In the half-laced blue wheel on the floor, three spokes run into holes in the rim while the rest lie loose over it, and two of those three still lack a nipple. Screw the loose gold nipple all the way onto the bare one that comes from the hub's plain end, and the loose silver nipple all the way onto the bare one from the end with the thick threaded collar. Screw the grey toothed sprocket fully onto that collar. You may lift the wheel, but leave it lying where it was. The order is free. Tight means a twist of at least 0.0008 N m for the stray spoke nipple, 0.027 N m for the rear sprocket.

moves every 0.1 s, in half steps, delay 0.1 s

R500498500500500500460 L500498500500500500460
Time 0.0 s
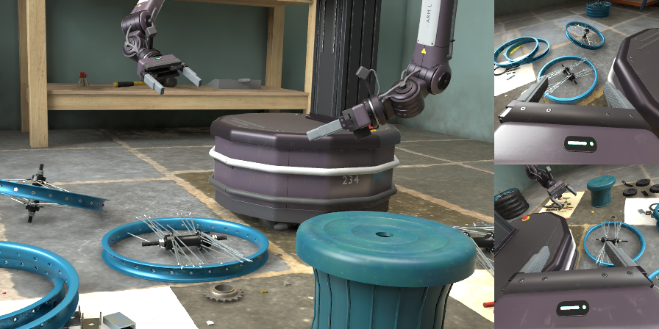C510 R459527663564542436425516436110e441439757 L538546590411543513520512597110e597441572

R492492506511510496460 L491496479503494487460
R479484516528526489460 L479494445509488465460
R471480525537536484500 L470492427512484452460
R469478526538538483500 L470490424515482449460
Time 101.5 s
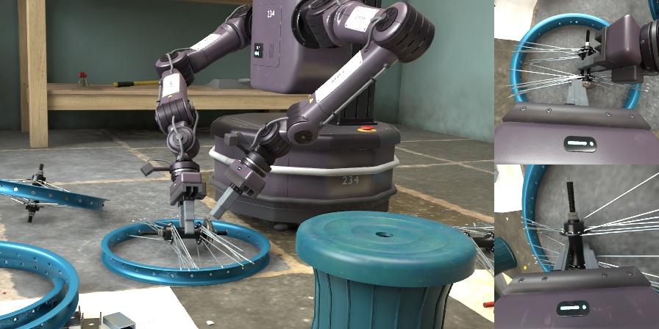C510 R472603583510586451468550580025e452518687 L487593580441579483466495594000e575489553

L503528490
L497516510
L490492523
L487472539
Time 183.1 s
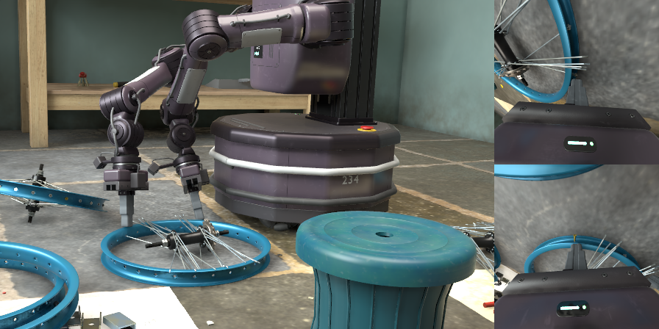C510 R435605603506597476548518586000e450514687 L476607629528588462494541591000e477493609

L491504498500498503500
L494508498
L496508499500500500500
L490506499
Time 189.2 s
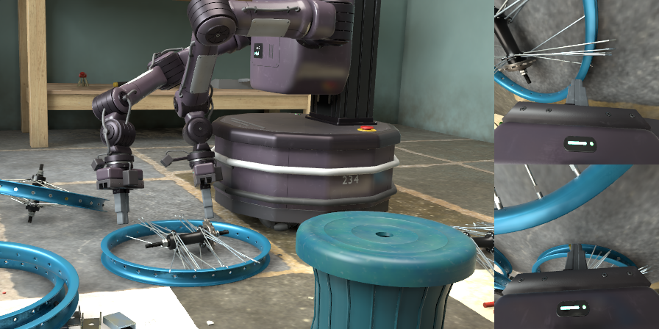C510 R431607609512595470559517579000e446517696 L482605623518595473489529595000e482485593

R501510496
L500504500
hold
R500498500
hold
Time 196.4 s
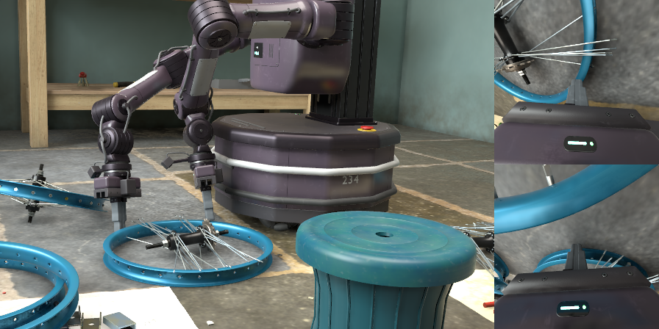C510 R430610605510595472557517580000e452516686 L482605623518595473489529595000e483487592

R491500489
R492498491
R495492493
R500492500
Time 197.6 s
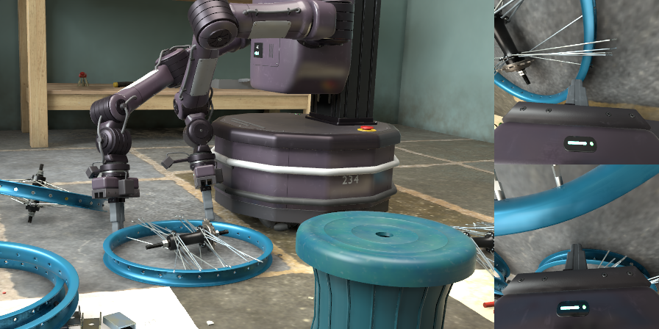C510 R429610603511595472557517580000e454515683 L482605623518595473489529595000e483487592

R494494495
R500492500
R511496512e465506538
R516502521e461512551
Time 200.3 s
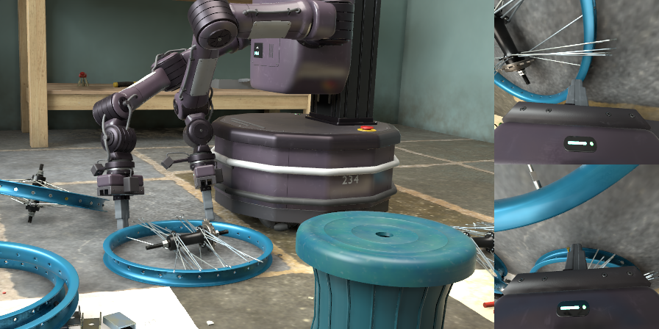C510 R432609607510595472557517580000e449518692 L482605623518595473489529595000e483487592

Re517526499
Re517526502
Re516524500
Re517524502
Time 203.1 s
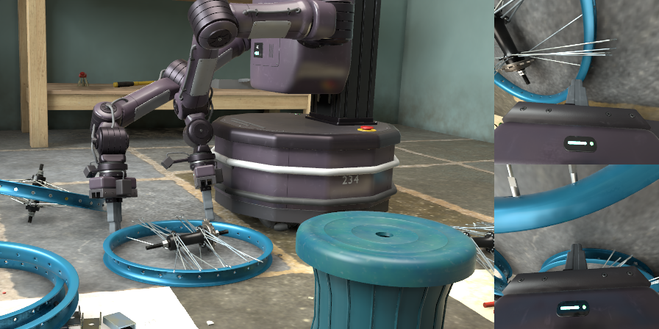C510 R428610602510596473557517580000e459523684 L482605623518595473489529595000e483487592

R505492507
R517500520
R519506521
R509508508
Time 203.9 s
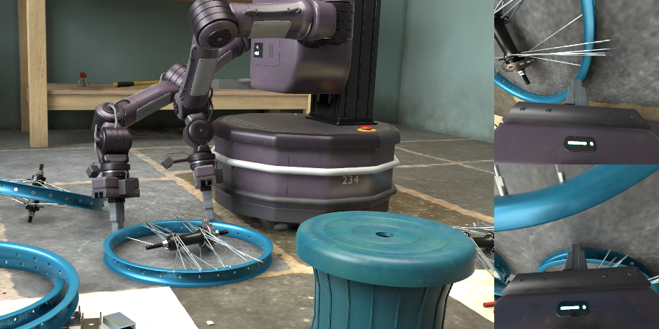C510 R429610603509596473557517580000e458525687 L482605623518595473489529595000e483487592

R492496491
R498492496
R506492508
R517498520
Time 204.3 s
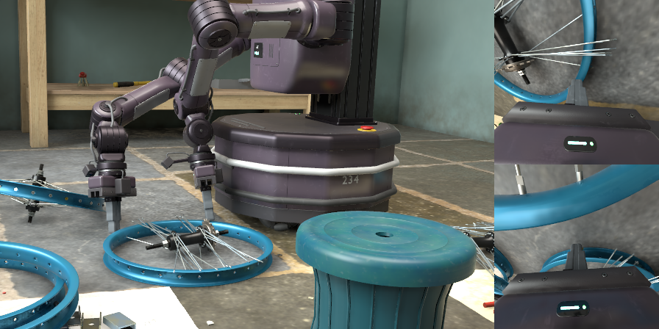C510 R428609601509596473557517580000e459521683 L482605623518595473489529595000e483487592

R517506520
R509508508
R497506497
R492500491
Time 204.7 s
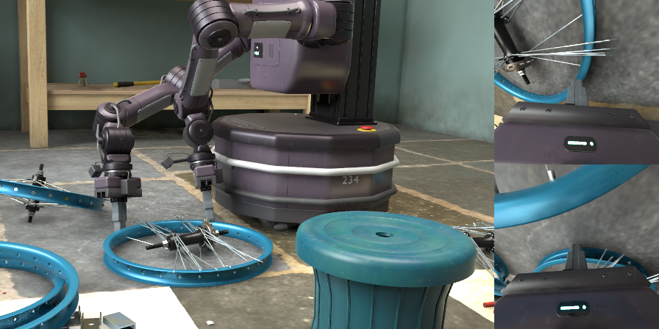C510 R430610604509596473557517580000e458527689 L482605623518595473489529595000e483487592

R489498488
R488496487
R492494491
R497492497
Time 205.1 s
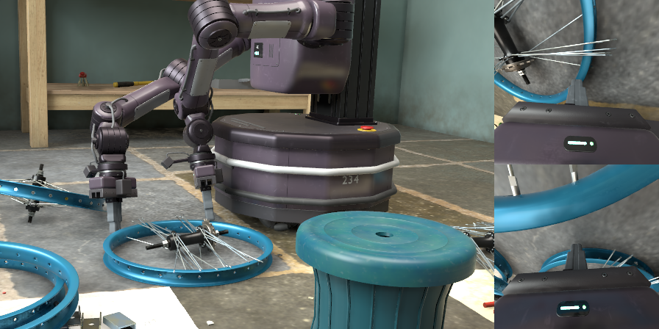C510 R428610601510596473557517580000e459522684 L482605623518595473489529595000e483487592

R506494508
R517498520
R519506521
R509508508
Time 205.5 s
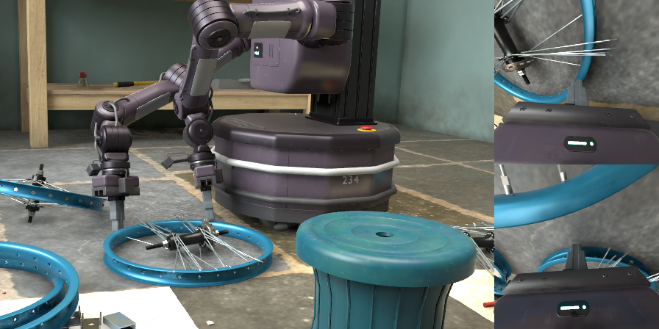C510 R430609604509596473557517580000e458525687 L482605623518595473489529595000e483487592

R498506496
R491498489
R489498488
R489498488
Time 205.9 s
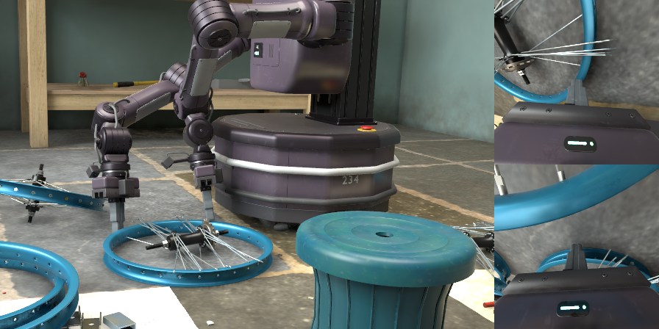C510 R429610603509596473557517580000e458525687 L482605623518595473489529595000e483487592

R492494491
R497490497
R506494508
R517500520
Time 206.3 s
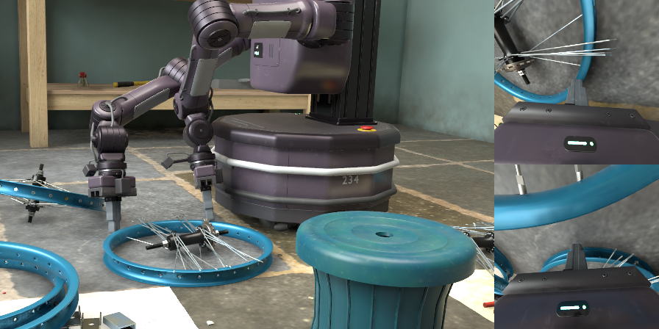C510 R428609601509596473557517580000e458521683 L482605623518595473489529595000e483487592

R519506521
R509508508
R498506496
R491498489
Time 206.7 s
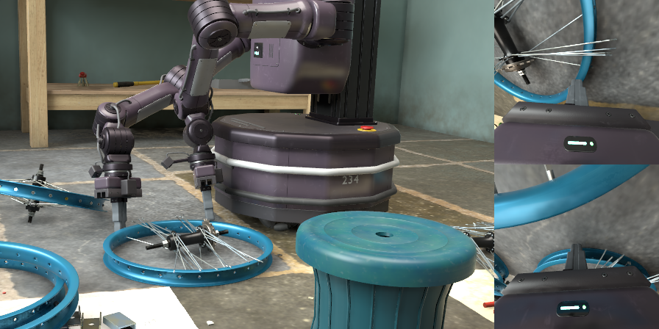C510 R430610604509596473557517580000e458527689 L482605623518595473489529595000e483487592

R489498488
R489496488
R492494491
R495492496
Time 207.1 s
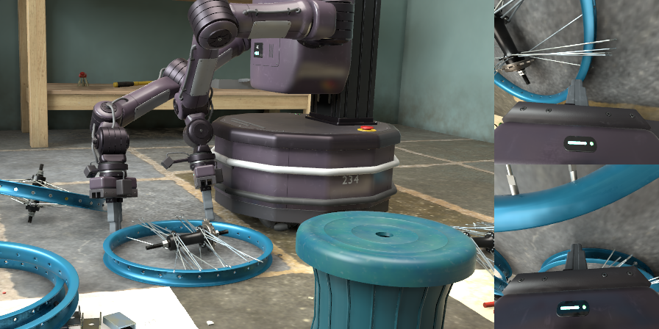C510 R428610601510596473557517580000e458522684 L482605623518595473489529595000e483487592

R505492507
R514494520
R518500526
R516500521
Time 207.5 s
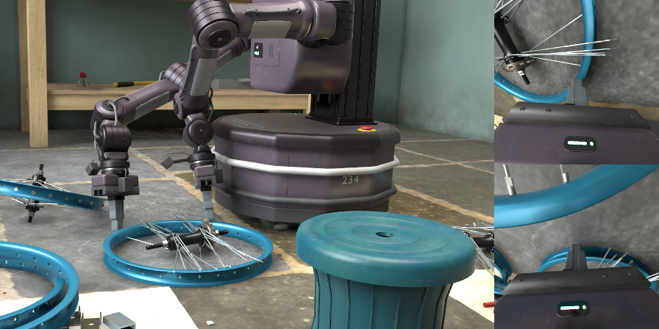C510 R430609604509596473557517580000e458525687 L482605623518595473489529595000e483487592

R511500515
R508500509
hold
hold
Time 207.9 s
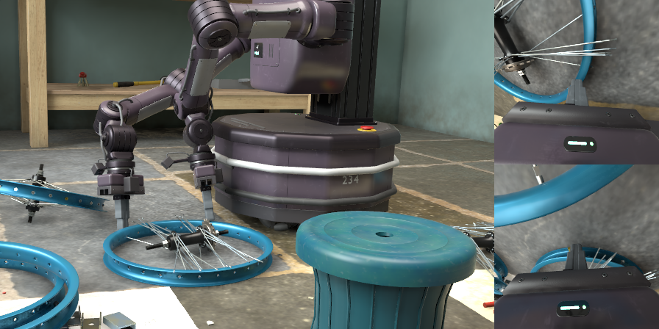C510 R432609607509596473557517580000e458529693 L482605623518595473489529595000e483487592

hold
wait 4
R498500499491500498500
R497500495485498493500
R495502496490498494500
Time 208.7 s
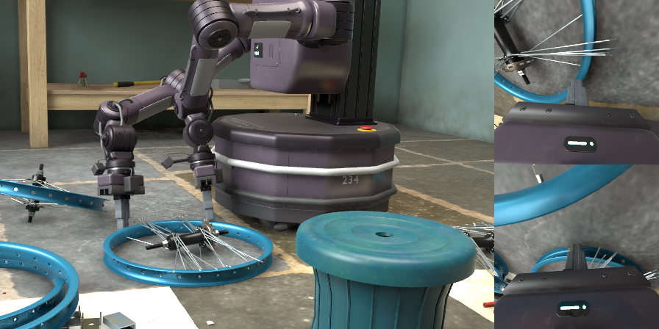C510 R432609606510595470557519580000e458530694 L482605623518595473489529595000e483487592

R497502492
R498504493
R497506495
R492502491
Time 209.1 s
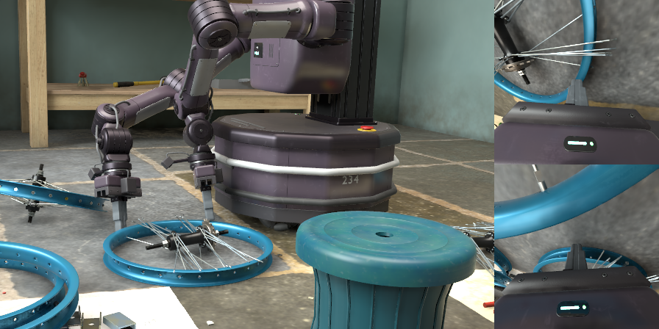C510 R431610605513593466557521579000e457529693 L482605623518595473489529595000e483487592

R489496485
R487496484
R488494487
R492492491
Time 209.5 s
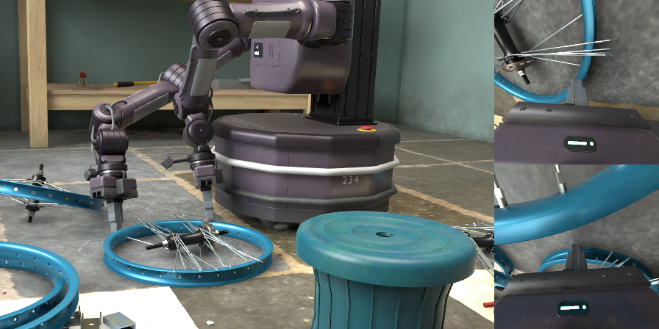C510 R428610602513593466557521579000e457525688 L482605623518595473489529595000e483487592

R500490500
R513496516
R522506530
R519510521
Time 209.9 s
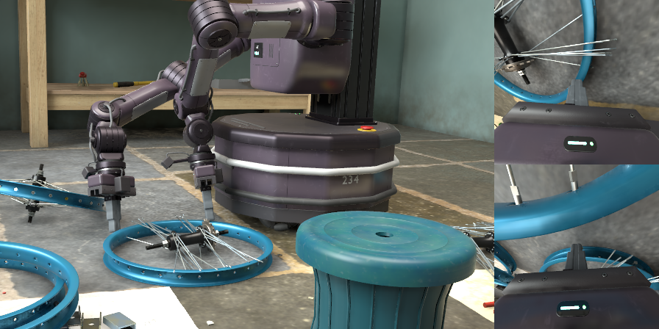C510 R428609602513593466557521579000e457525689 L482605623518595473489529595000e483487592

R505508504
R494502492
R489496485
R486496483
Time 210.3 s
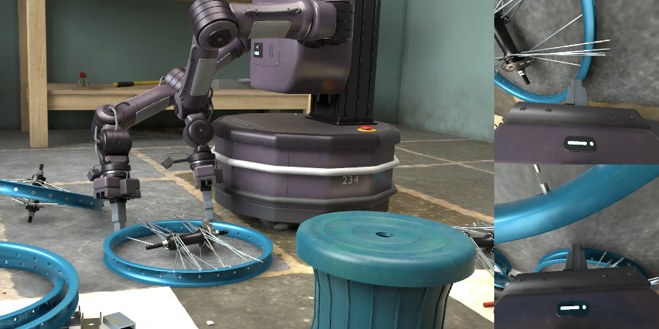C510 R430610604513593466557521579000e457528691 L482605623518595473489529595000e483487592

R487494484
R492492491
R500490500
R513496516
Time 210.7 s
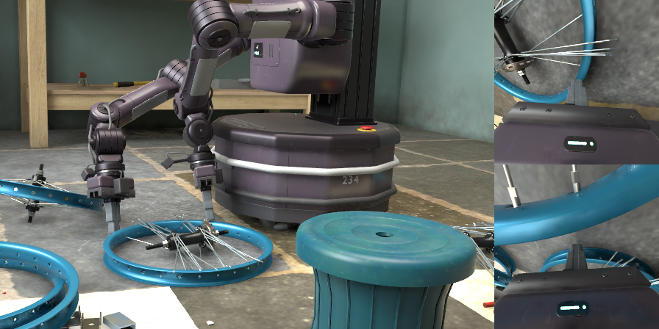C510 R427609601513593466557521579000e457522685 L482605623518595473489529595000e483487592

R523506528
R519510521
R505508504
R494502492
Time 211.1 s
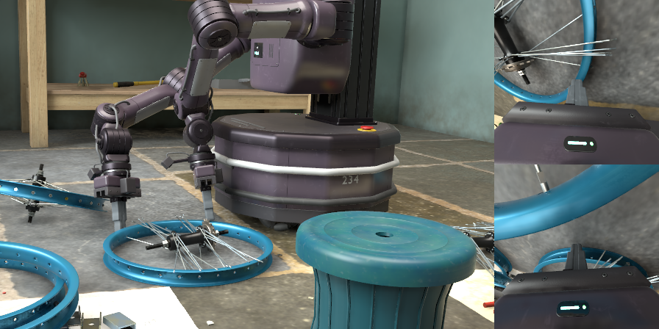C510 R431610605513593466557521579000e457529693 L482605623518595473489529595000e483487592

R489496485
R486494483
R487494484
R492492491
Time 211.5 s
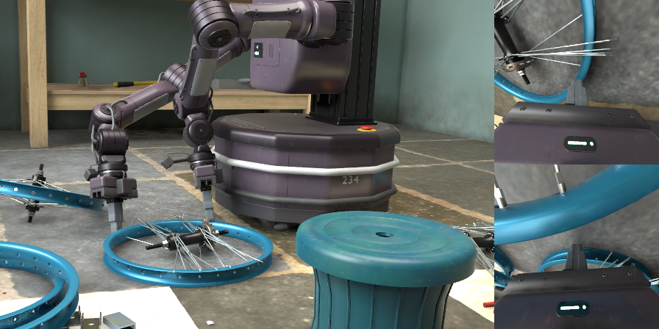C510 R428610602513593466557521579000e457524687 L482605623518595473489529595000e483487592

R500490500
R513496516
R522506530
R519510521
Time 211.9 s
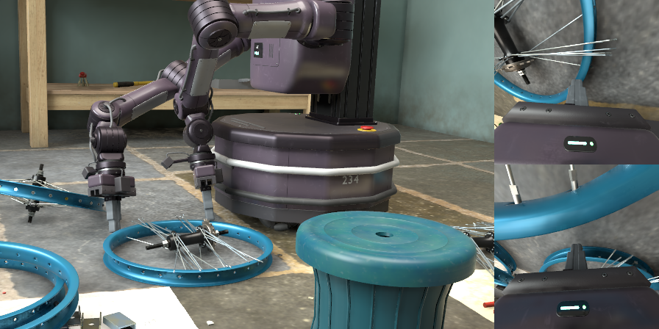C510 R428609602513593466557521579000e457525688 L482605623518595473489529595000e483487592

R505508504
R495502490
R489496485
R486494483
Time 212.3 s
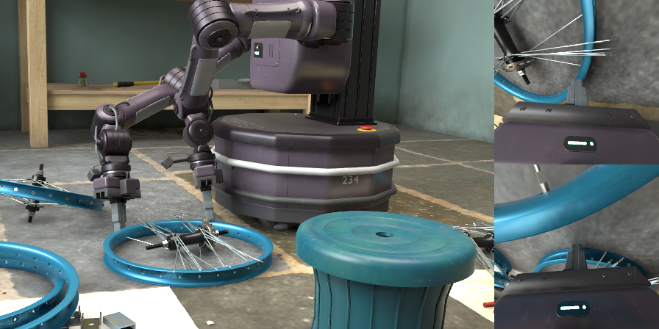C510 R430611604513593466557521579000e457527691 L482605623518595473489529595000e483487592

R486494485
R492492491
R500490500
R513496516
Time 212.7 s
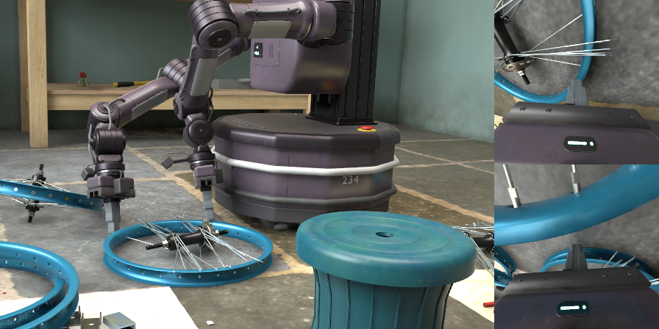C510 R427609601513593466557521579000e457522685 L482605623518595473489529595000e483487592

R522506530
R519510521
R506508502
R494502492
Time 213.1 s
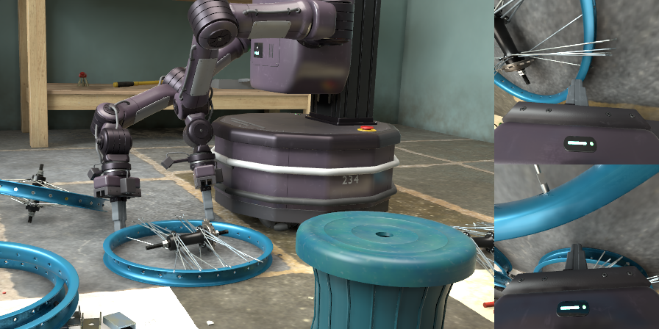C510 R431610605513593466557521579000e457529693 L482605623518595473489529595000e483487592

R488496487
R486494483
R487494484
R492492491
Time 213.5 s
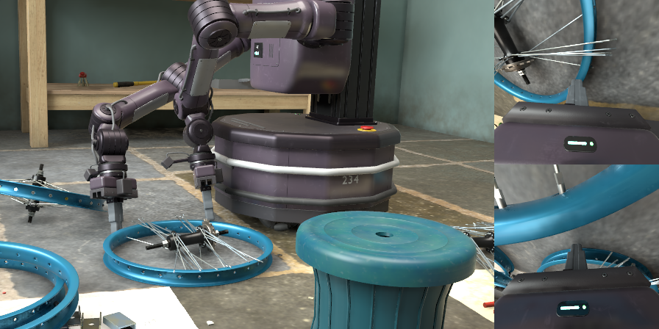C510 R428610602513593466557521579000e457524687 L482605623518595473489529595000e483487592

R498490499
R513496516
R525504529
R519510521
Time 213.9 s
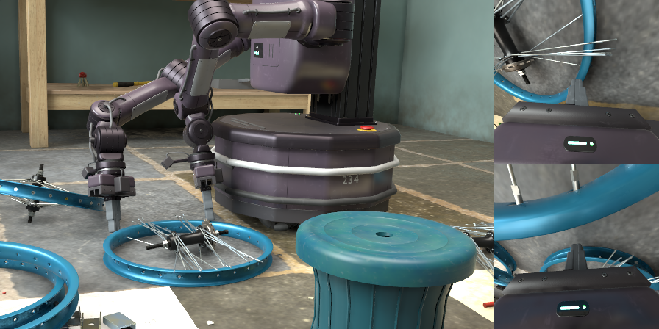C510 R428609602513593466557521579000e457524688 L482605623518595473489529595000e483487592

R505508504
R494502492
R489496485
R486494483
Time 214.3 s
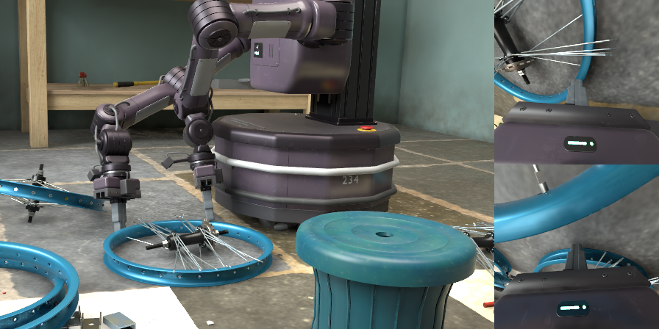C510 R430610604513593466557521579000e457527691 L482605623518595473489529595000e483487592

R487494484
R492492491
R500490500
R513496516
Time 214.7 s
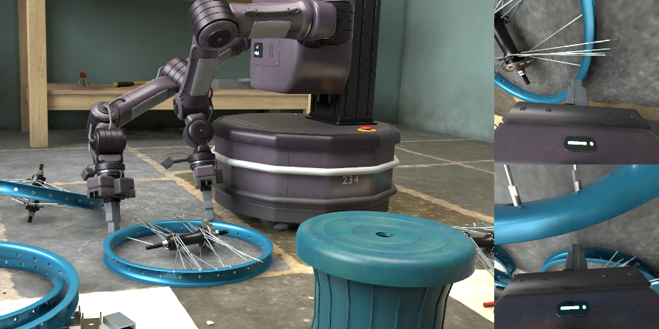C510 R428609601513593466557521579000e457521685 L482605623518595473489529595000e483487592

R523504528
R519510521
R506508505
R500504500
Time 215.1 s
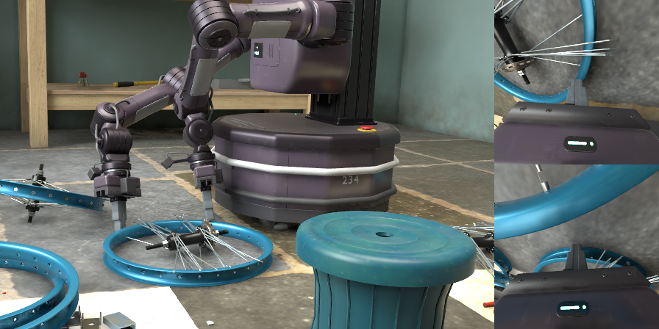C510 R431610605513593466557521579000e457528693 L482605623518595473489529595000e483487592

R500500500
hold
hold
R494498492
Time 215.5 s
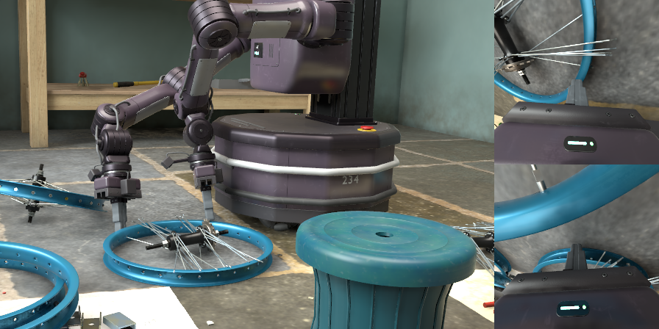C510 R431611605513593466557521579000e457528692 L482605623518595473489529595000e483487592

R488496487
R486494483
R487494484
R492492491
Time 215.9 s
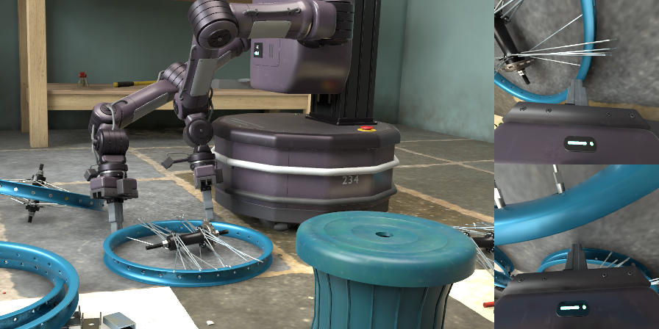C510 R428610602513593466557521579000e457524687 L482605623518595473489529595000e483487592

R500490500
R513496516
R522504530
R519510521
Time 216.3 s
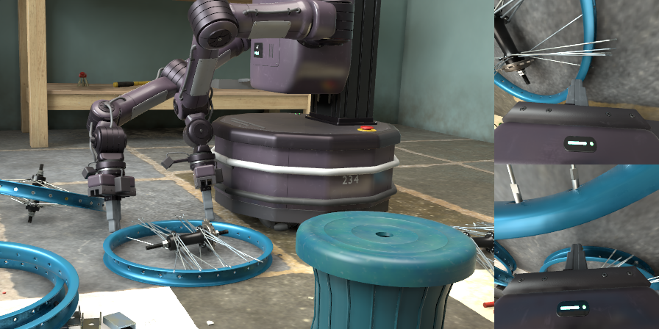C510 R428609602513593466557521579000e456524688 L482605623518595473489529595000e483487592

R506508505
R494502492
R486496485
R486494483
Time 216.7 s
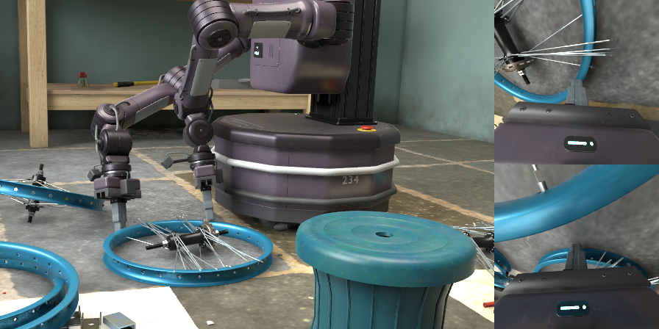C510 R430610604513593466557521579000e457527691 L482605623518595473489529595000e483487592

R487494484
R494492492
R500490500
R513496516
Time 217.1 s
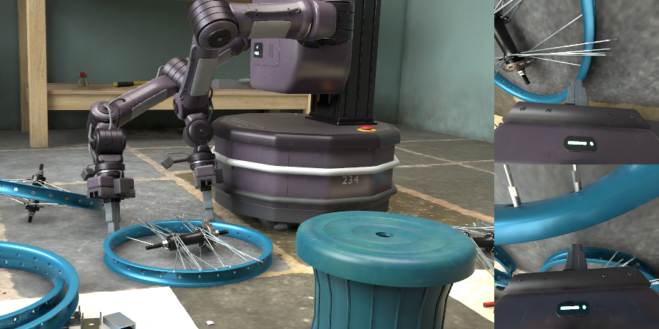C510 R428609601513593466557521579000e457521685 L482605623518595473489529595000e483487592

R523504528
R519510521
R505508504
R494502492
